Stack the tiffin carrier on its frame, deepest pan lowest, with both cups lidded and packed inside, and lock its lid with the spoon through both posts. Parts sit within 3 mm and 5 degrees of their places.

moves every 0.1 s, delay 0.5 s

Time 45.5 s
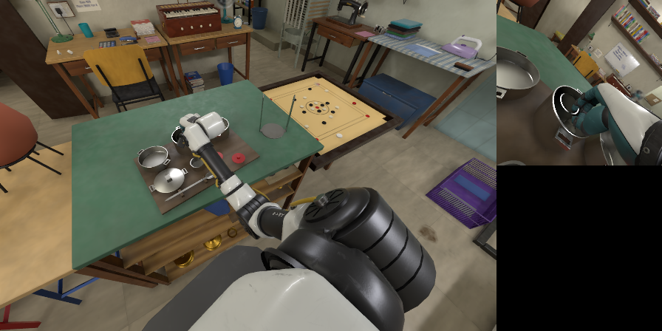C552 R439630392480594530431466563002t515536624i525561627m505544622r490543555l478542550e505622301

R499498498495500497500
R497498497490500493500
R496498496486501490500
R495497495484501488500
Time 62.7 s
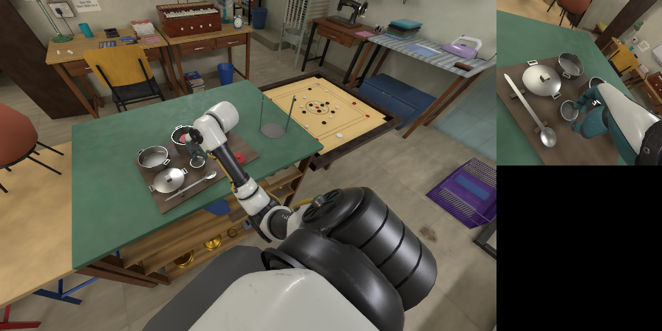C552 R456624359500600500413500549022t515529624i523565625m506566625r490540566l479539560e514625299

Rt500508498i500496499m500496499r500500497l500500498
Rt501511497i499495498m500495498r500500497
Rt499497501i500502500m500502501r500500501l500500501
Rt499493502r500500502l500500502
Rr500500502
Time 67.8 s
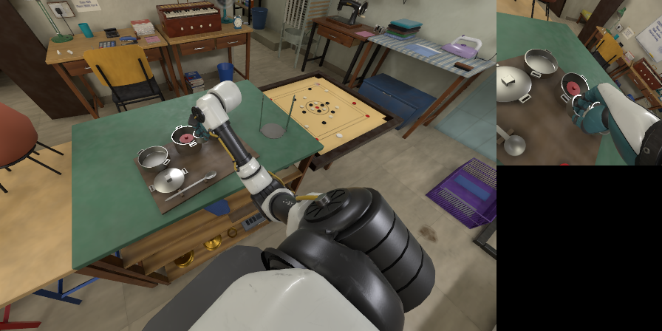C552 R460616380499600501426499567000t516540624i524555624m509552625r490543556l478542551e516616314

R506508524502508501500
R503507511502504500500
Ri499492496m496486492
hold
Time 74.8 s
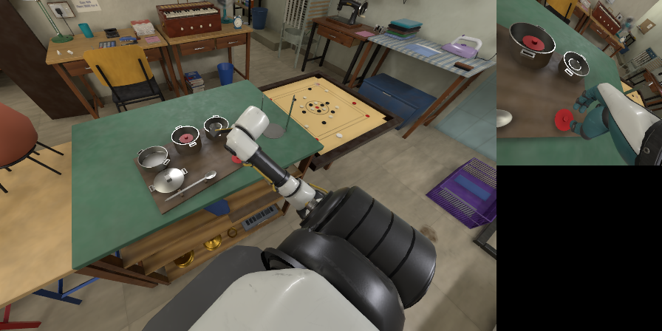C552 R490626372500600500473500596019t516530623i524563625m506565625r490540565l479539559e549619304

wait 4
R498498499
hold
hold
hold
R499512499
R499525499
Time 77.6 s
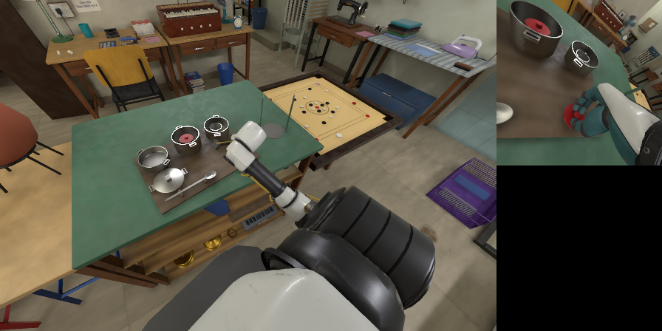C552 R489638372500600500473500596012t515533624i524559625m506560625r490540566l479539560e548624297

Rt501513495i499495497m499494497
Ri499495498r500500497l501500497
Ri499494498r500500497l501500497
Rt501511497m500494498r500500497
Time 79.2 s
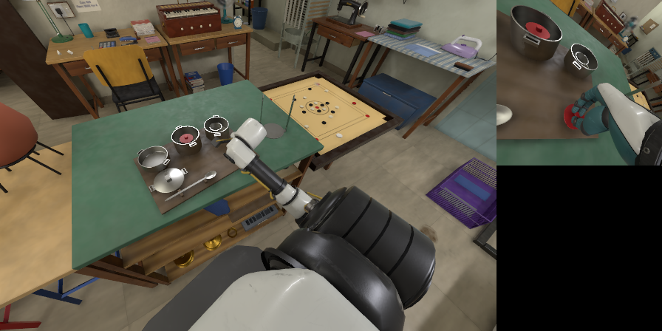C552 R488634373500600500470500595005t516537624i524555625m506558625r491541558l479540552e548621302

R480492528500479500500
R480492528501479501500
R480492528501479501500
R481492529501478500500
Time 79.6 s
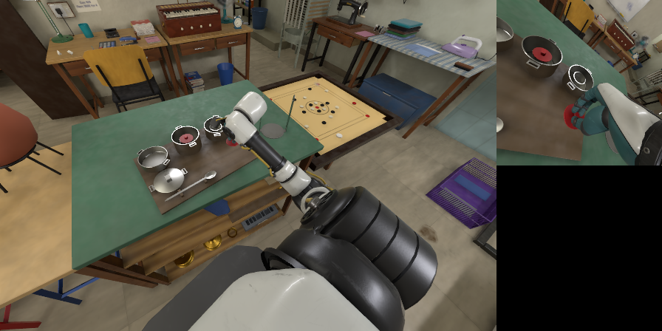C552 R482621383500600500447500585005t516536624i524555625m506558625r490542557l478541551e543613315

R481492528501478500500
R481491528501478500500
R481491527500480500500
R483494525500481500500
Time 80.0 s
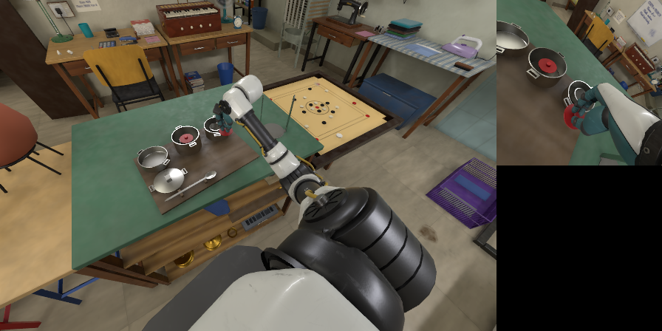C552 R475619394500600499425501566005t516536624i524555625m506557625r490542556l478542551e532608324

R487506518501485500500
R491517511501490501500
R496516504501495500500
hold
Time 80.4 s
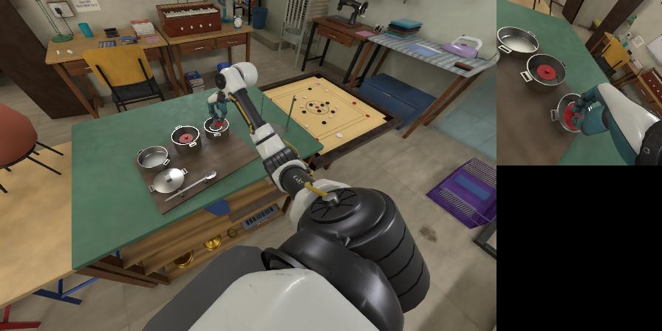C552 R468616406501600499409501542005t516536624i524555625m506557625r490542556l478542551e518597332

hold
hold
hold
hold
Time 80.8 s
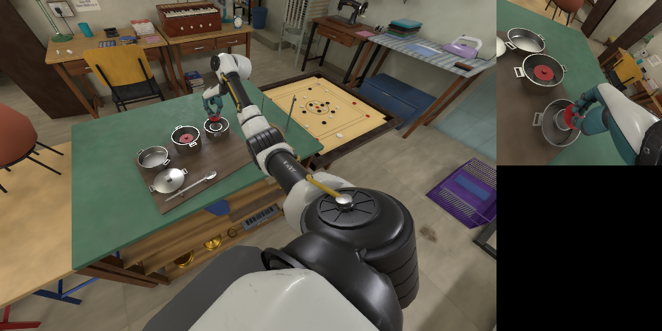C552 R463620413500600499403500525005t516536624i524555625m506557625r490542556l478542551e510588336

hold
hold
R501497498
hold
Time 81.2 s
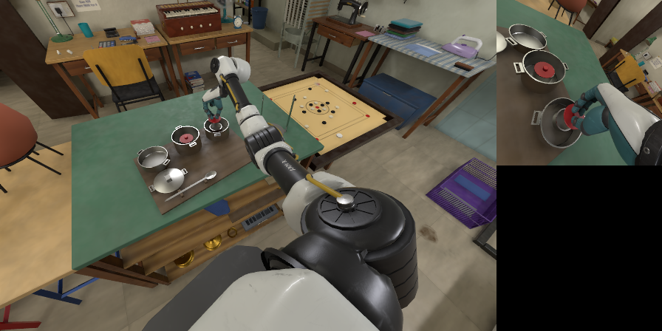C552 R463621413501600500403501524005t516536624i524555625m506557625r490542556l478542551e510588335

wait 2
R500515498501500500500
R500529498
R500531497501500500500
R500516498
R500507498
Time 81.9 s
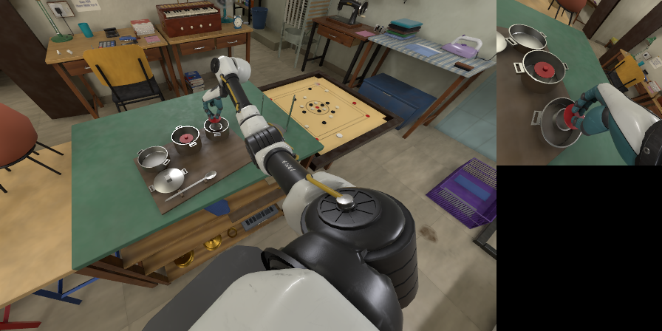C552 R463621413501600500403501524005t516536624i524555625m506557625r490542556l478542551e510588335

R500502498
hold
R500500498
hold
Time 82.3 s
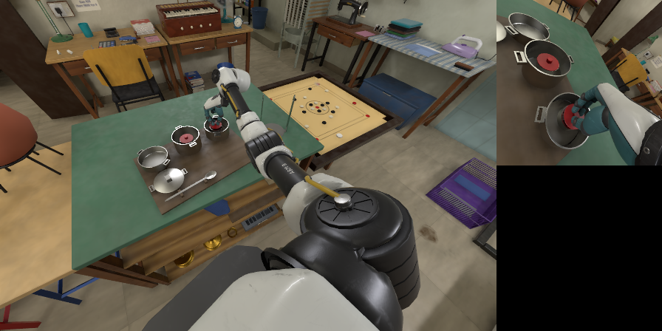C552 R463631413501600501403500524005t516536624i524555625m506557625r490542556l478542551e510592334

hold
R501500498
R501499497
R502499495
R503498493
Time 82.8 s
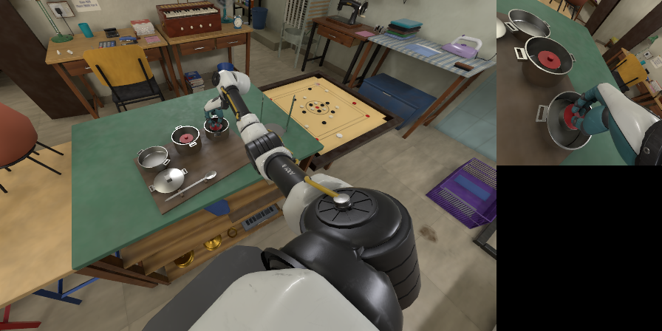C552 R463632413500600501403500524005t516536624i524555625m506557625r490542556l478542551e510592334

R504498492
R504497493
R503497494
hold
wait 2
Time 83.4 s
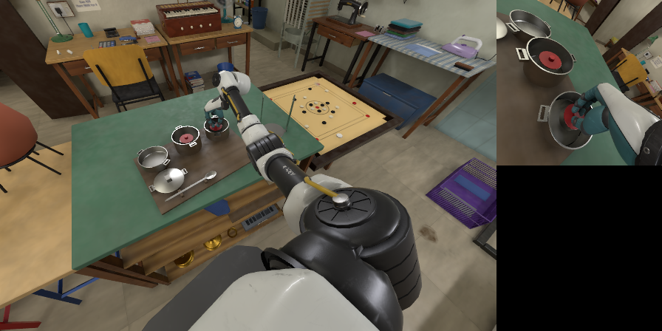C552 R463632412500600501403500525005t516536624i524555625m506557625r490542556l478542551e512594333

hold
hold
hold
Rt499495500i500503500m501503500r500501499
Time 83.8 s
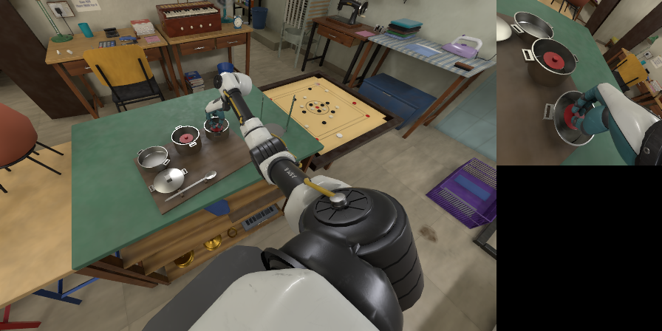C552 R464631410501600501403500525005t516536624i524555625m506557625r490542556l478542551e513596332

Rt500496499
Ri499503500
Rt500495500i500503500m500503500
Rt499495501i500503500m499503500
Rt498496501i499503500m499503500
Ri499503500m499504500
Ri499504500m499503500
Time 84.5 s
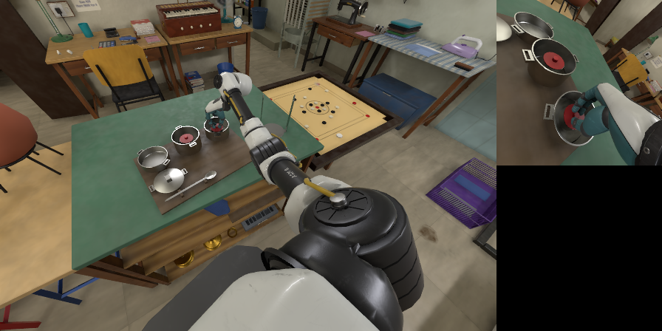C552 R464631410500600501403500524011t515533623i524558625m507560625r490543556l478542550e513596332

Ri499504500m499502500
Rm499501500
Ri499501501m499500500
Rm499500500
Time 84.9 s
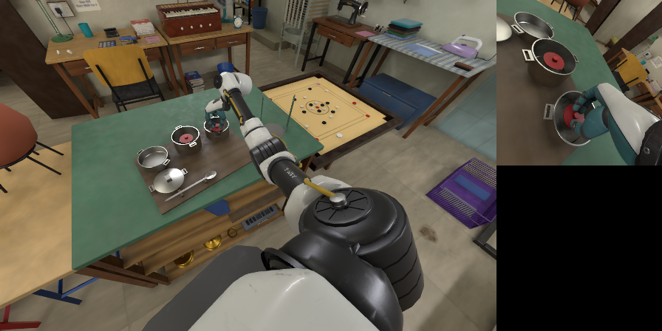C552 R464631410500600501403500524019t514528624i523561625m506563625r490543556l478542550e513596332

Ri499500500
R500491498
R500479498
R497472496501497500500
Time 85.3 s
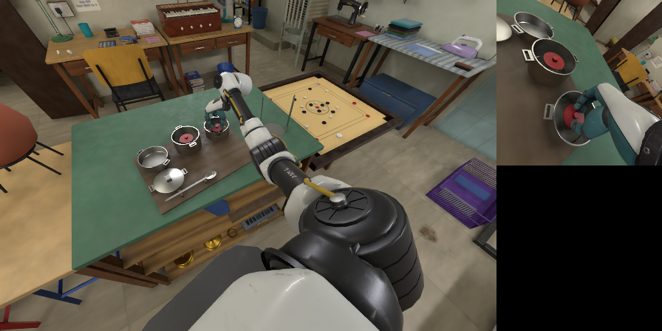C552 R464631410500600501403500524023t514528624i522566626m504566625r490543556l478542550e513596332

R493477492502493500500
R487485487502488500500
R483491483503484500500
R479492481503481501500
R478493480503480501500
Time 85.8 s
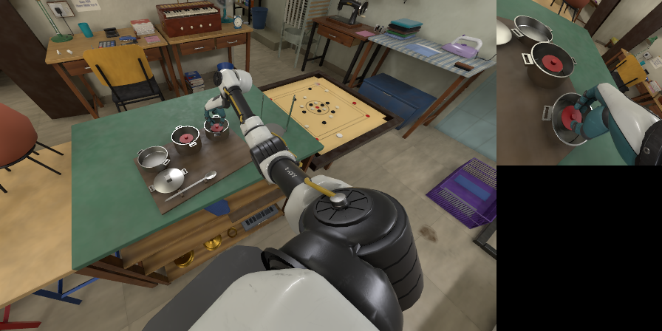C552 R464626410500600501403500524023t514528624i521566625m504566625r490543556l478542550e513594333

R479493480503480501500
R479494480504480501500
R479494480504480501500
R479493480503480501500
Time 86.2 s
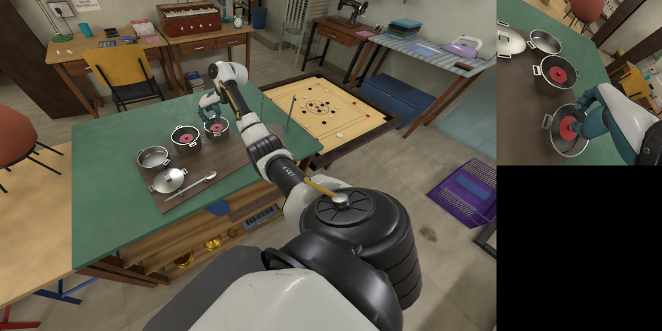C552 R458622405500600505400499504023t514528624i521566625m504566625r490543556l478542550e510594332

R479493480503480501500
R479493480503480501500
R479493481504480501500
R480494482504481500500
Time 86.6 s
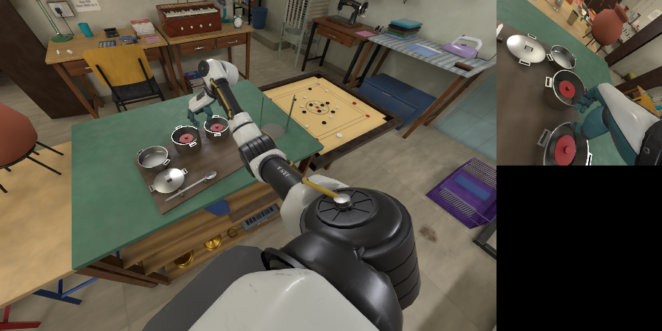C552 R450620398496599510403498478023t514528624i521566625m504566625r490543556l478542550e504593332

R483494484503484500500
R489495488502489500500
R494496493501494500500
hold
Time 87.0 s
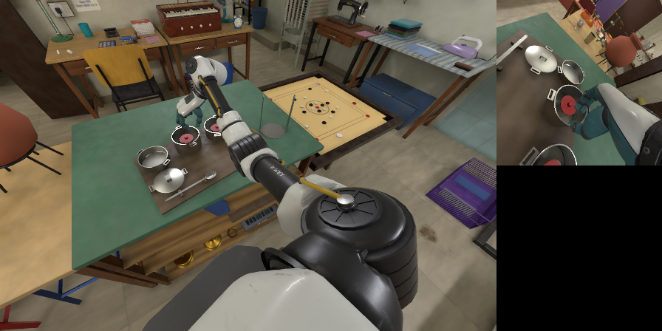C552 R442618391492599512412499452023t514528624i521566625m504566625r490543556l478542550e497590330

hold
hold
hold
hold
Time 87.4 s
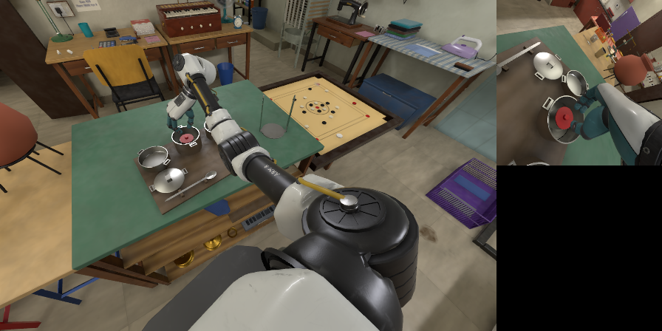C552 R437617387490598514421501439023t514528624i521566625m504566625r490543556l478542550e492588329

hold
Rt500498500i500504500m500501500
Rt500484502i500515501m500511501r500499502l500500501
Rt499463499i500542495m499533499r499501530l502495514
Rt500450490i500549488m500548491r497533557l501507542
Rt501454481i500541484m500548483r495578547l495547551
Rt500473485r497584516l488586518
Rt501487490i500511493r501554492l492571493
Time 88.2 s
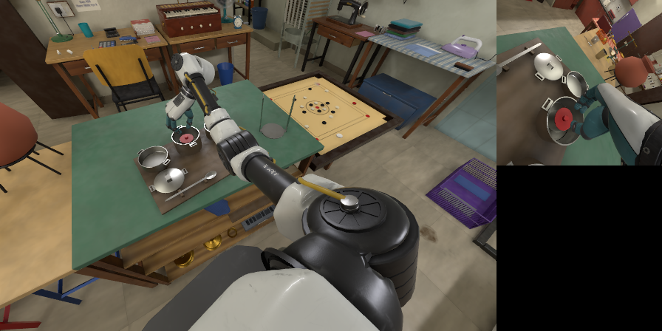C552 R436617387490599514421501438027t513526624i521568625m504567625r490543556l478542550e492588329

Rt501494494i500506495m500506496
Ri500503497r501507496l500508492
R500506498t501503503i500499501m500501500r500498503l501501499
R500519498t500507505i500495504m500498501
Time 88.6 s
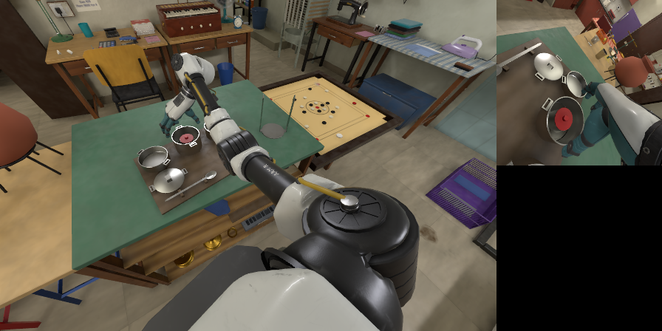C552 R436617387490599514421501438096t514472614i521622613m504621614r486595616l477567604e492588329

R499529497t500502502m500495504
R499527498500500501500t500504502i500498501m500498501
R500519498t500511506i500495502m500497501
R501511498t500501501i500501500m501500500
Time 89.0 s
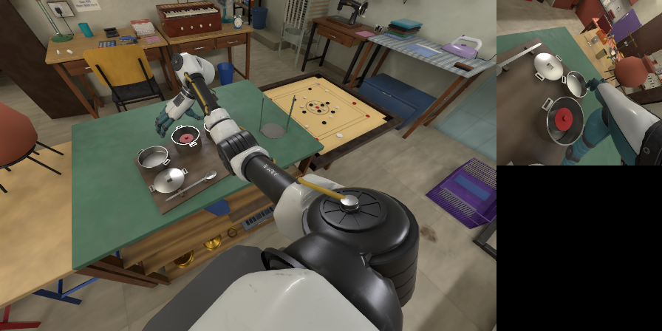C552 R436617387490599514421501438096t515464607i521629607m504630608r488630605l470621588e492588329

Rt500504503i500497502m500498502
Rt500510505i500493503m500496502
Rt500497498i500501500m500501500
Rt500498499i500502500m500501500r500495504l501496504
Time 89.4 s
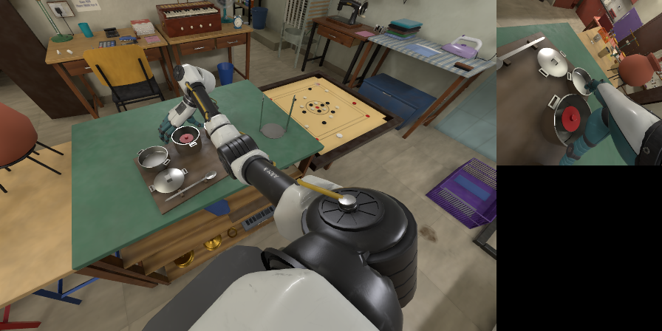C552 R436627387489599513421500438096t515469611i521625611m504627611r487626609l471621588e493591328

hold
Rt492499500i501496504m500496505r499496504l500501499
Rt491506504i501495504m500495505r499491505
Rt492514507i501488505m499490504r499488505
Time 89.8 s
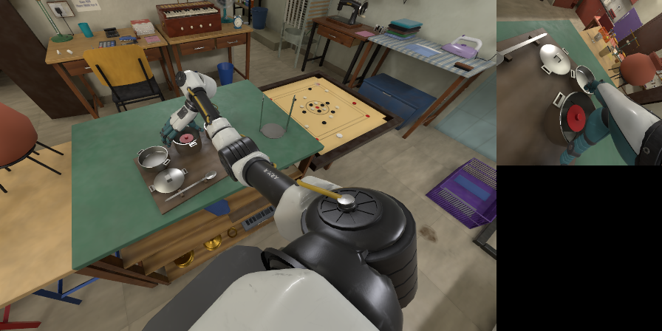C552 R436629387489598514421500438096t515478616i521619614m504623612r487626609l471621588e493591328

Rt493514506i501488505m499488504r499488505
Rt492518504i500488504m500489503r500488504
Rt490517502i500488503m500491503r500488503
Rt491516501i499488503m500491503r500488502
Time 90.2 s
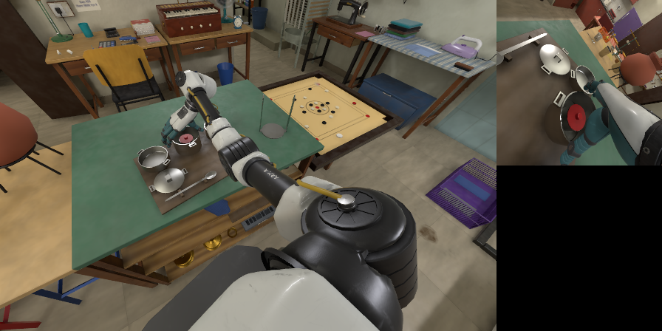C552 R436629387489598514421500438096t511474615i522621615m504624615r487621614l471619590e493591328

R500499499t495513501i499488503m500490503r500487502
Rt494512499i499488502m500490502
Rt496513501i499488502m500491501r501488502
Rt498513502i499488502m500494501r502488502
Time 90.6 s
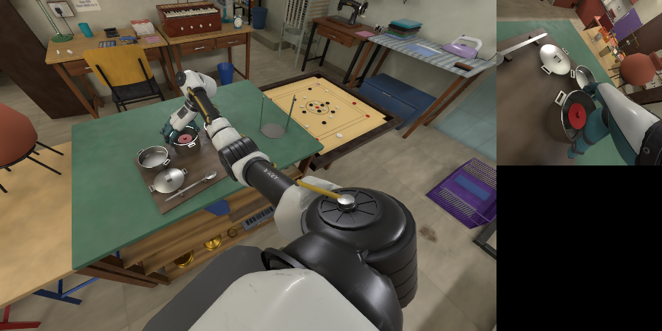C552 R436629387489598514421500438096t500488620i523609620m503611619r486607620l471621589e493591328

Rt501512503i498488502m500494501r502488501
hold
hold
R502489499501501499500
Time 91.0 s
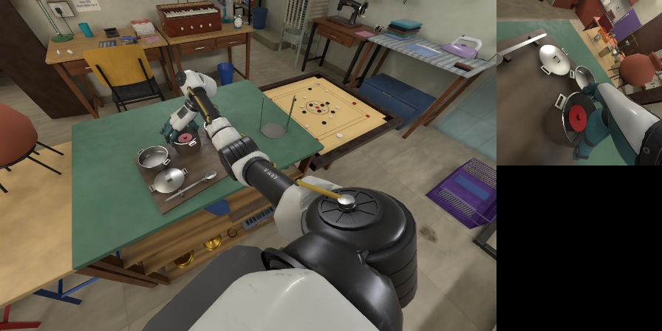C552 R436629387489598513421499438096t492488617i522603621m503606621r485602620l471621589e493591328

R504476501501504499500
R509457506501509500500
R515446510500515500500
R521452513500519500500
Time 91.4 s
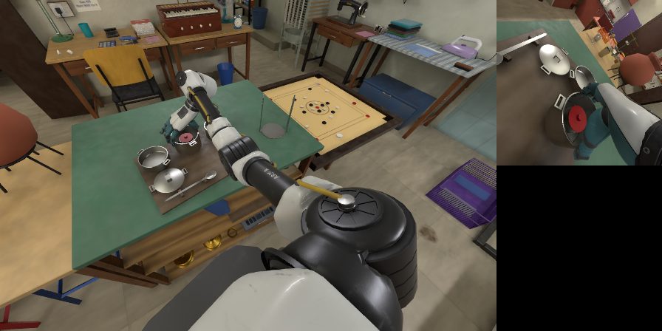C552 R436629387489598513421499438096t493487617i522603621m503606622r486602620l471621589e493591328

R522466514500521500500
R523479516500521500500
R523482516500521500500
R523483516500522500500
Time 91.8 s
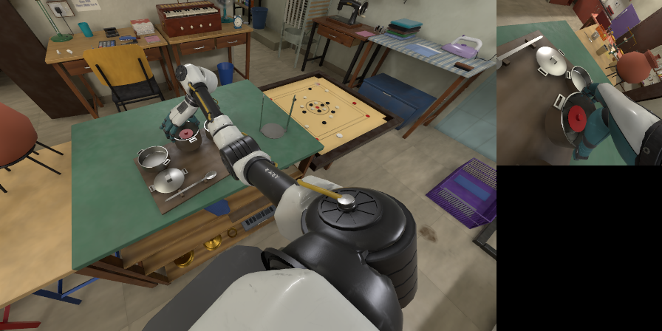C552 R438619388490598515417500444096t493487618i522603621m503606622r486602620l471621589e496590329

R523483516501522500500
R523483516501522500500
R523484516500522500500
R523483516500522500500
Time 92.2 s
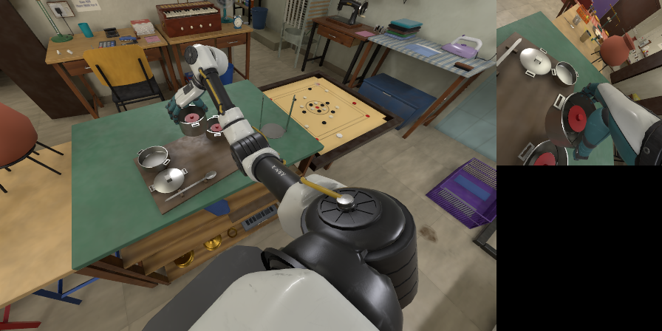C552 R447607395495598516405500469096t493487618i522603621m503606622r486602620l471621589e503591332

R523483516500522500500
R523483516501521500500
R523483516501521500500
R523483516501522500500
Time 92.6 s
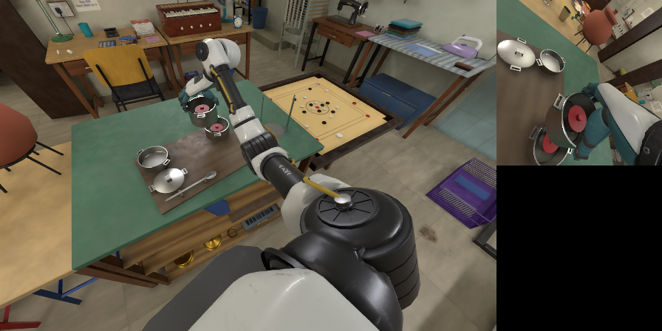C552 R456602402499598518400500498096t493487618i522603621m503606622r486602620l471621589e509592333

R522483516500522500500
R523483517500522500500
R523483517501522499500
R523483516501522499500
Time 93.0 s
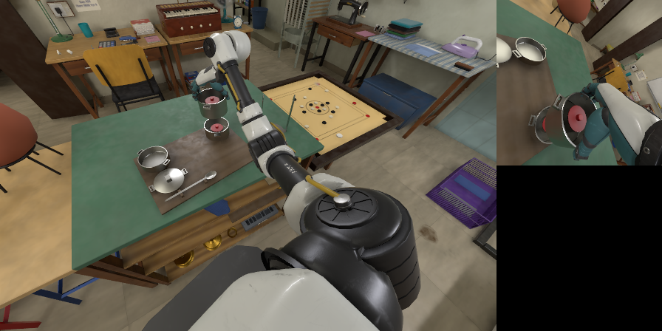C552 R465597408504598517404500527096t493487618i522603621m503606622r486602620l471621589e513591335

R523483516501522500500
R523483516500521500500
R523483516500521500500
R523483516501521500500
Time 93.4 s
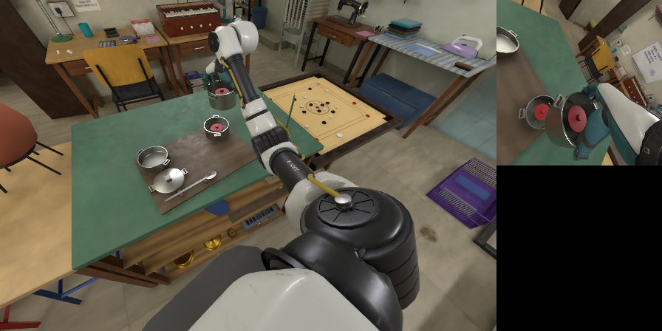C552 R474591415509599515416499554096t493487618i522603621m503606622r486602620l471621589e515588337

R523483516501522499500
R523483516501522499500
R523483516500522499500
R523483516501521500500
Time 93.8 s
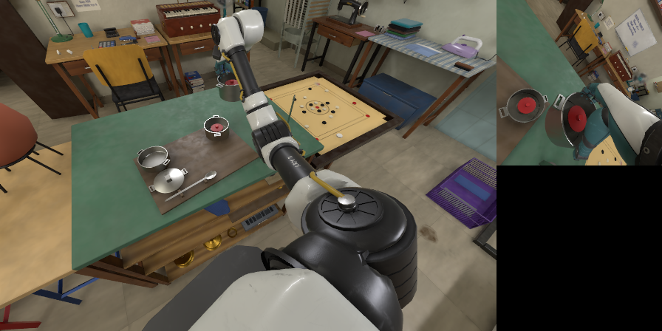C552 R483586422513599512435499576096t493487618i522603621m503606622r486602620l471621589e513583339

R522483516501521500500
R522483516501521500500
R520486515500520499500
R516499511500515499500
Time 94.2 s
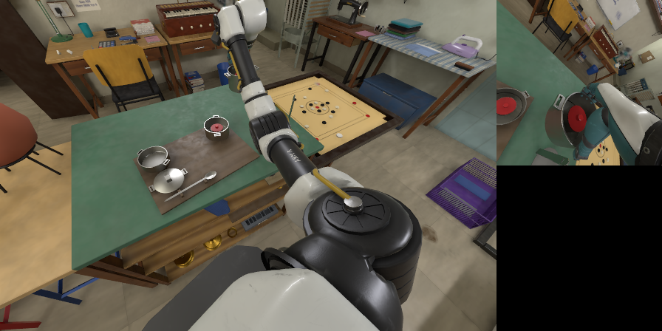C552 R492580429516598508459499591096t493487618i522603621m503606622r486602620l471621589e511576341

R510513506501510499500
R506514502501505500500
hold
hold
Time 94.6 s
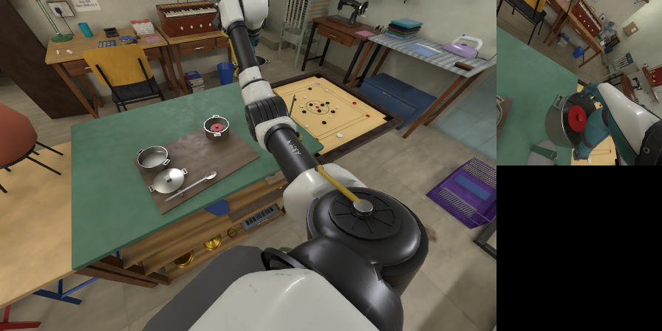C552 R501575436517599503487499599096t493487618i522603621m503606622r486602620l471621589e507565343

R499497496
hold
hold
hold
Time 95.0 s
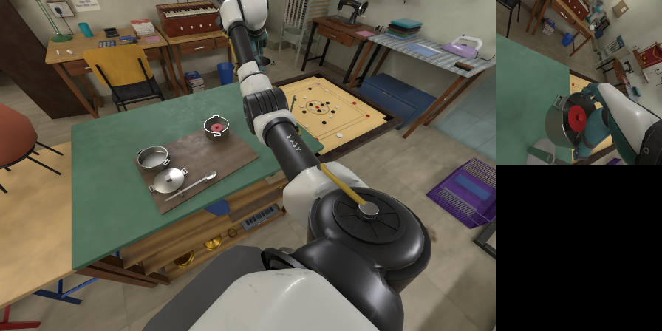C552 R505579439517598501499499600096t493487618i522603621m503606622r486602620l471621589e508565343

hold
R500497498
hold
hold
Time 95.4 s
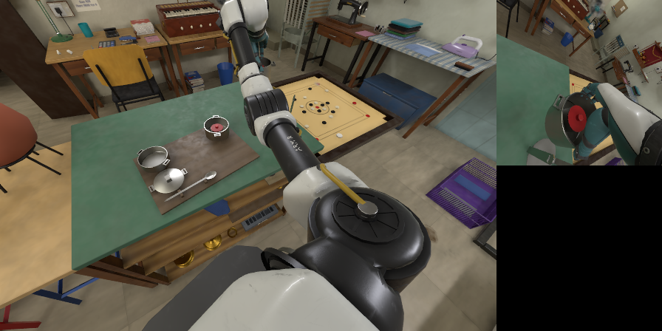C552 R505579439517599501499499600096t493487618i522603621m503606622r486602620l471621589e508566343

hold
hold
hold
R500497497
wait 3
R506491493
R513485487500501500500
R526481477501502500500
R535484469501503501500
R542493463501503501500
R543502462501503501500
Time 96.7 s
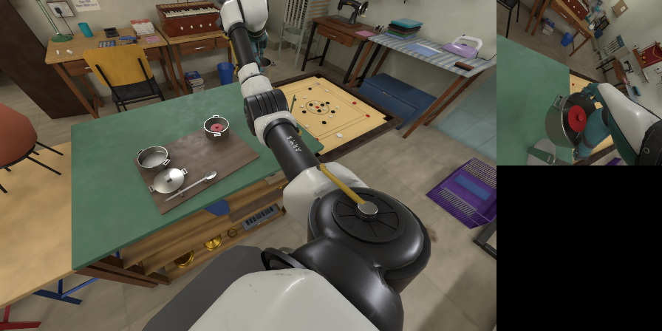C552 R505578439517599501499499600096t493487618i522603621m503606622r486602620l471621589e508566343

R536517468500503501500
R525529477
R513539486
R505540493
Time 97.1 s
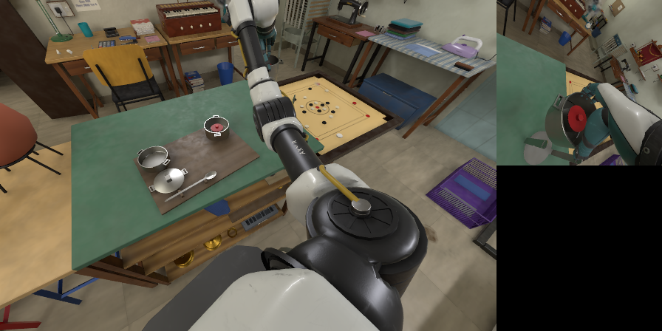C552 R515573430517599502502498600096t494487618i522603621m503606622r486602620l471621589e521576342

R500534497
R500525498
R500513498
hold
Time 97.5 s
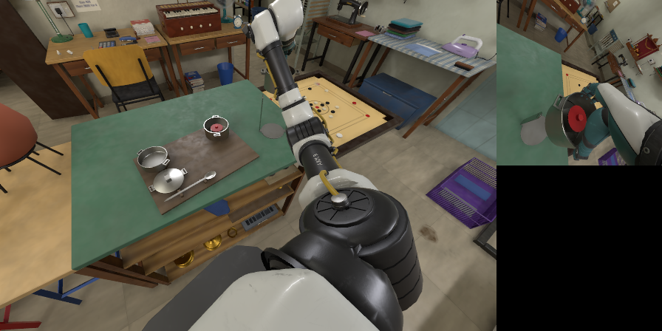C552 R527582420516599503505497600096t493487618i522603621m503606622r486602620l471621589e544586336

hold
hold
hold
hold
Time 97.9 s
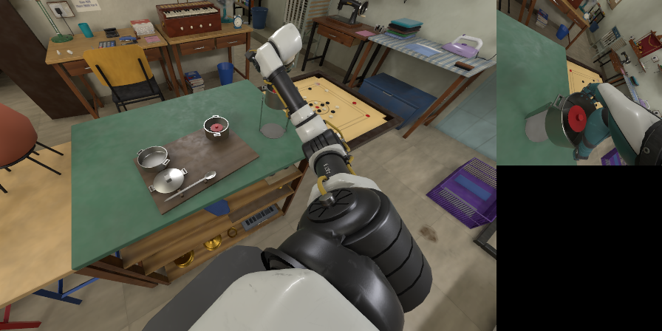C552 R528595419516599502505497600096t494487618i522603621m503606622r486602620l471621589e551589332

hold
R500497499
hold
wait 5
R499498498
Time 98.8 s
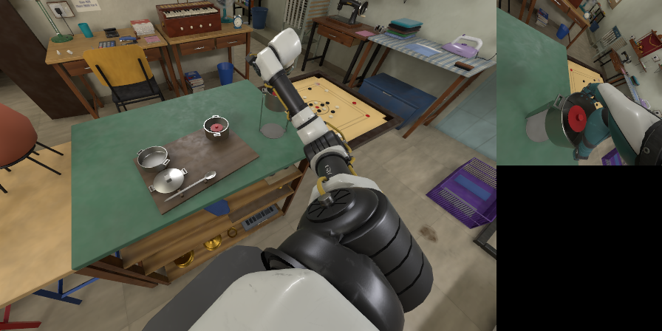C552 R528595419515599502505497600096t494487618i522603621m503606622r486602620l471621589e551589332

R499499499
R499500499501500500500
R500501499
R500501498
R500501498
R499501498
R499503498
R499503498
R500503498
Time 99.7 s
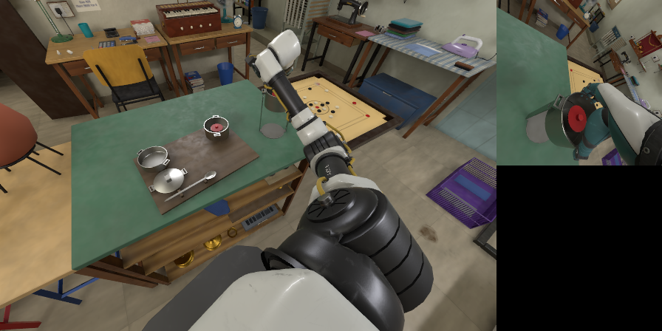C552 R527596419515599502505497600096t494487618i522603621m503606622r486602620l471621589e551590332

R500502499
hold
R500499499
R500498498
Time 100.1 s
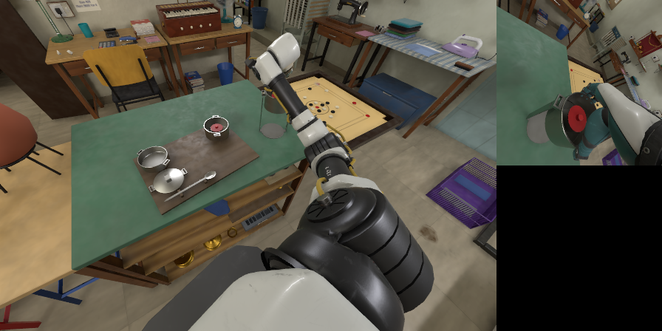C552 R527598419515599503505497600096t494487618i522603621m503606622r486602620l471621589e552591331

hold
hold
R500499498
R500503498
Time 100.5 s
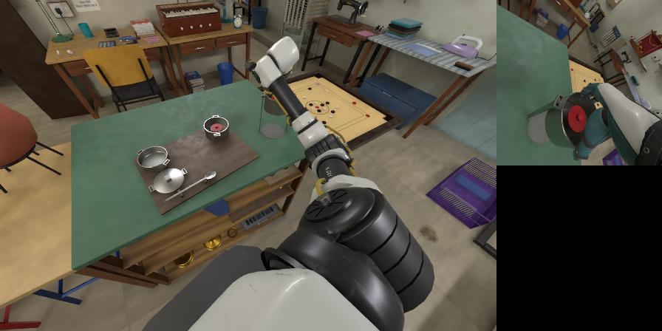C552 R527600419515599503505497600096t494487618i522603621m503606622r486602620l471621589e552591331

R500510498
R500516498
R500525499
R500533499
